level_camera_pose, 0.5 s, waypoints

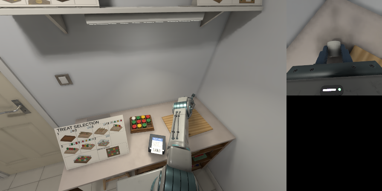R 484 828 820, 40 76 51, 79 0 -61, 34. Base. Head -14 40. Camera 855, 0 64 77, 100 0 0
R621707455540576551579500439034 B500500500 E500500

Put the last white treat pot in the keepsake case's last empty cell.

R610697446551576539562499421000
